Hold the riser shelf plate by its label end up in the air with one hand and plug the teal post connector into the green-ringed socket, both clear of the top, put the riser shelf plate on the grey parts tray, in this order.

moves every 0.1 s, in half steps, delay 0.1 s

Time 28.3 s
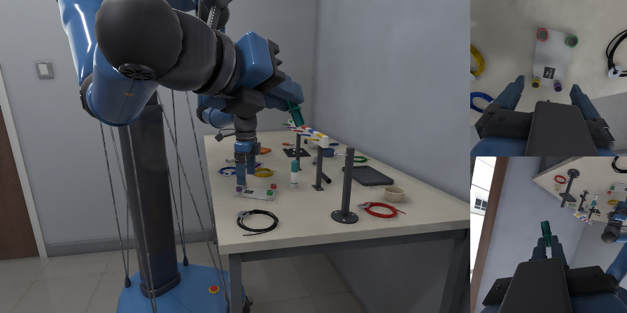C516 R521510357572531562431547555015e440510388 L507590473500600500465500406094e471539544

L500550500
L500536500
L500522500
L500512500
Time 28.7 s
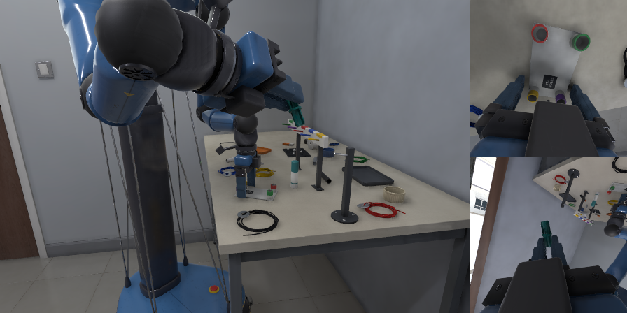C516 R521510357572531562431547555015e440510388 L507598473500600500465500406094e471538545

hold
L500504500500500500460
L500504500498500500460
L500502500498500500460
hold
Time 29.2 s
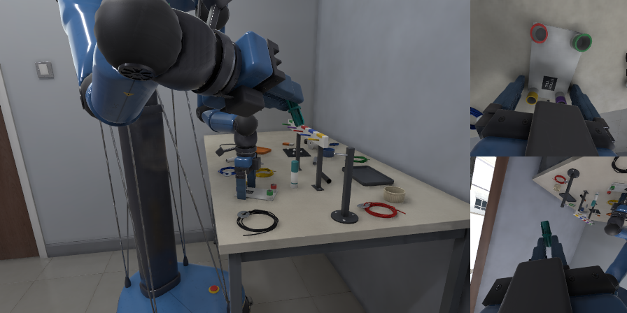C516 R521510357572531562431547555015e440510388 L507599473500600500465500406091e471538544

L500504500498500500460
L500502500498500500490
L500502500498500500490
L500502500498500500490
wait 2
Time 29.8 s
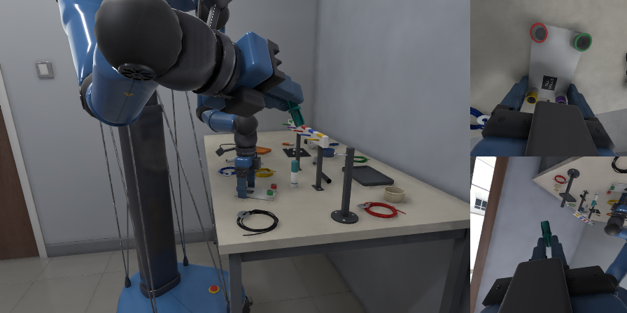C516 R521510357572531562431547555015e440510388 L507599473500600500465500406079e471538545

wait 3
L500464500
R502500502 L500426498
R506500511 L505418493498506500500
R515502521 L513430485498514498500
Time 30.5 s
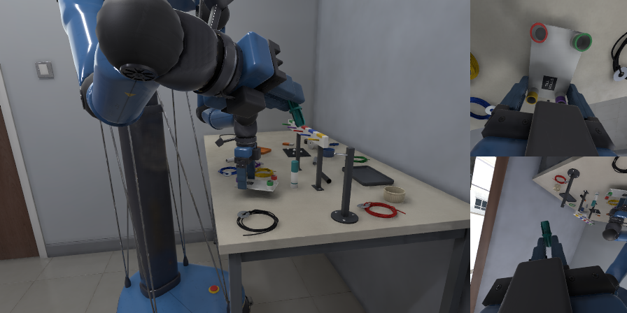C516 R522510358572531562431547555015e440510388 L507586472500600498463498407079e471539544

R526504535498498500500 L527448476495522495500
R534504546497498503500 L536464470492528493500
R538504551497498503500 L540472467490532494500
R537504556 L542472466490532492500
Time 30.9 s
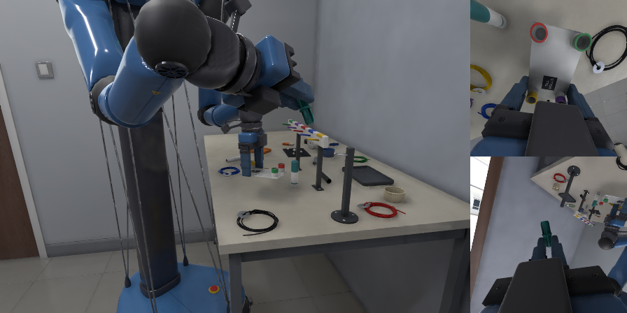C516 R529511367570534563430548553015e443513393 L515577466503600492444495417079e474540537

R533504556498498500500 L544470468492532490500
R531502557 L543470470491532488500
R529502559498498500500 L545470472491532488500
R529502559498498498500 L545468474493532487500
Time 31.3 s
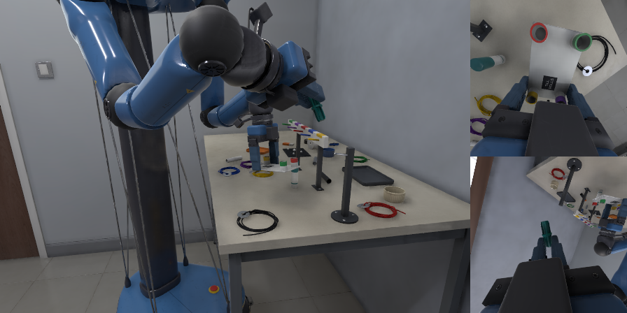C516 R536512380569535563429548551015e446517400 L525570459508598484425496434079e477541530

R527500560498498498500 L546466476495532487500
R525500560 L546466478495532485500
R522500563498496500500 L547466480494532483500
R520498563 L547464482496530482500
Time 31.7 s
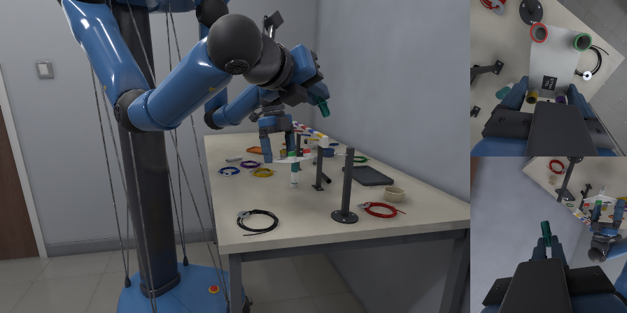C516 R541513392569536563428549550015e447520406 L534564454513597478412501452079e481541525

R518496564500498498500 L546462484496530482500
R517496562499498496500 L546462486496530482500
R514496565 L548462487498530482500
R512496565500498498500 L549460489500530482500
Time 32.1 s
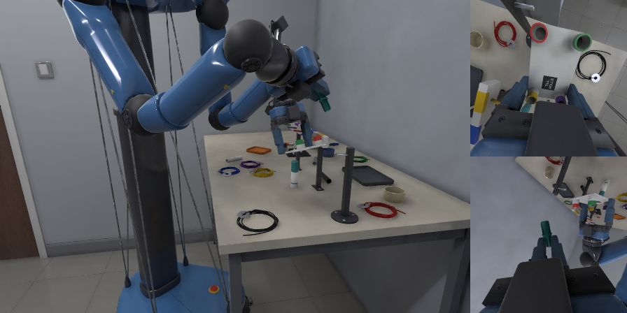C516 R546512408568535564428551548015e448524414 L546555451521594471404514477079e487541518

R510494565 L547460492502528479500
R508492566499498496500 L548460494502528479500
R506492564499496496500 L548458496502528479500
R502492565 L547458498501528477500
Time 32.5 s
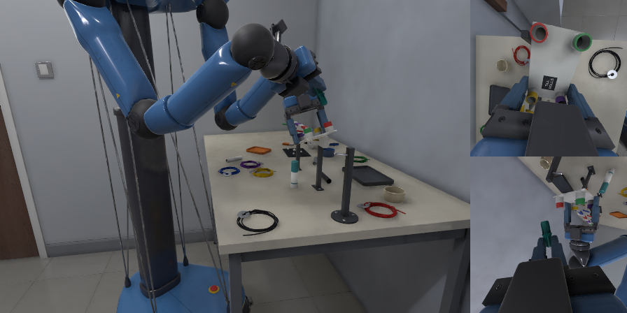C516 R548510422567535565428553546015e448527421 L557546449528590467404529499079e493540513

R500490566501498496500 L547458500503526477500
R498490566501496496500 L545456500505526476500
R497490564501496496500 L546456502505526476500
R497492560501498496500 L544458503506524478500
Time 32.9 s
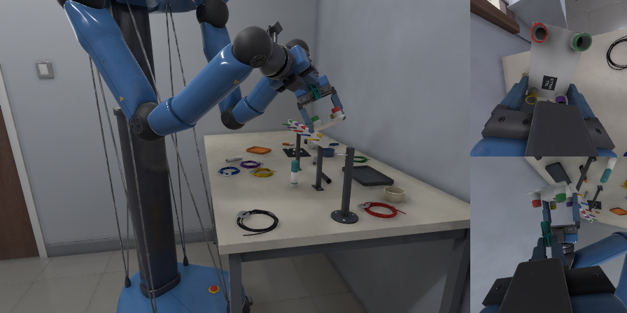C516 R548508437567533567429554545015e446529428 L567536449536586463413545520079e499538509

R499502543 L533466503504518483500
R505514523502498498500 L521478504503512487500
R508520507 L511488502503506493500
R507518496
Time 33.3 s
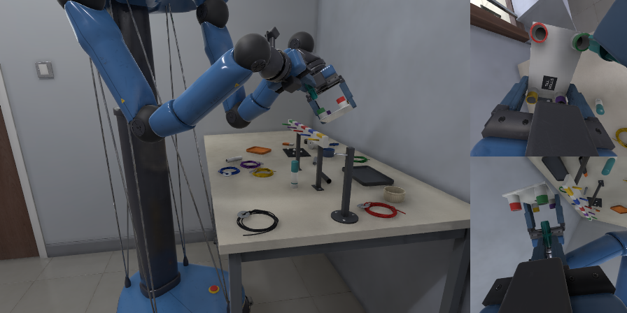C516 R549511443567531568429555544015e445531431 L573531450541583462421553530079e503537508

R505510495
hold
hold
hold
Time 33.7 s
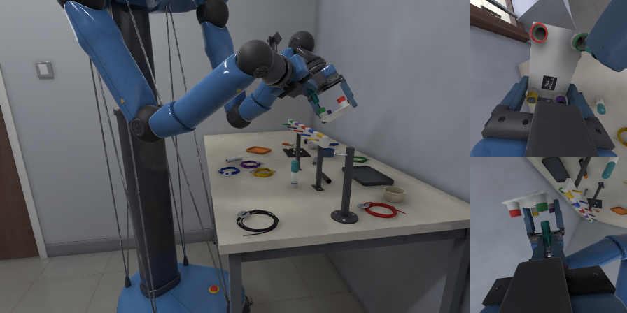C516 R550512443567531568429555544015e445531431 L572531450541583462421553530079e503537508

hold
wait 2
R498498498
hold
hold
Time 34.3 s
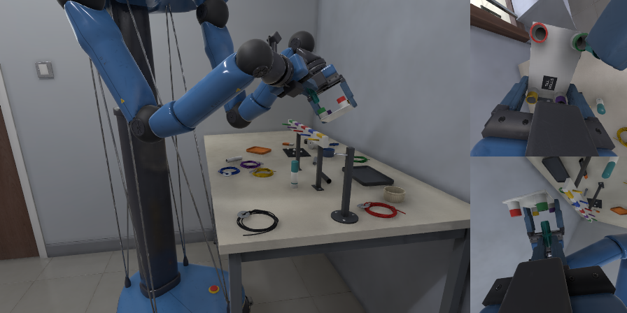C516 R549512442567531568429555544015e445531431 L572531450541583462420553530079e503537508

R500500502
hold
R503506497502498500500
R505512495503496497500
R505514493503498497500
R505514493504498499500
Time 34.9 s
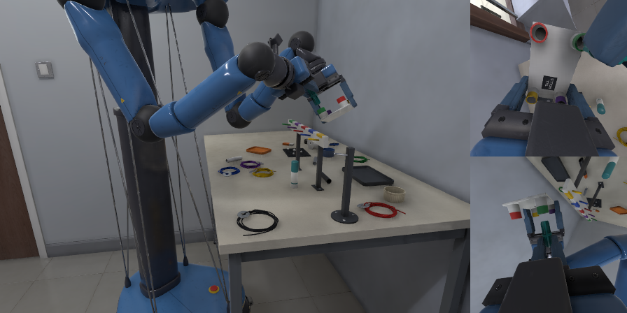C516 R550514442566529570429555544015e445531430 L572531450541583462420553530079e503537508

R505514495
R505510495
R505508495
R503506497
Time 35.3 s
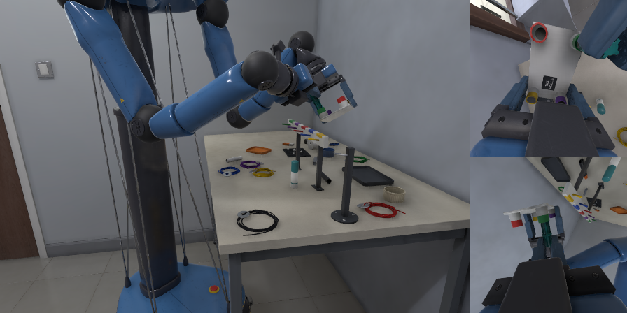C516 R551516441565528571429555544015e445530430 L572531450541583462420553530079e503537508

hold
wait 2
R500500502500500500535
hold
L500498500
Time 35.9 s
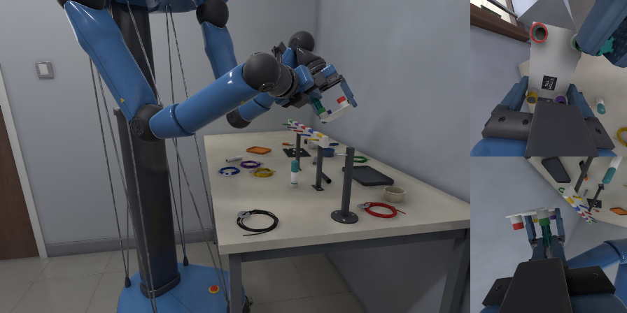C516 R552517440565528570429555544015e445530429 L573531450541583462420553530079e503537508

hold
hold
hold
hold
